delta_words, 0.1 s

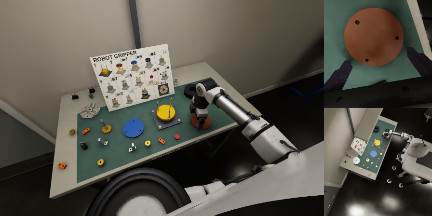R 182 594 407, 0 100 0, 9 0 -100, 110. Base. Head -21 51. Camera 1472, 0 78 63, 100 0 0

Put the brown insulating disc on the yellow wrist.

R right 2 down 13 B500500500
